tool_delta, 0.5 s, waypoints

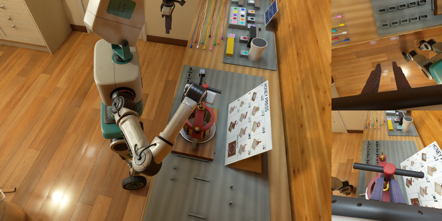R 180 828 691, 27 75 61, 91 0 -41, 15. L 17 861 1249, 0 100 1, -27 1 -96, 34. Base. Camera 1178, 0 81 59, 100 0 0

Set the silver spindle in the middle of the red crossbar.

R490500510500500500486 L500500500
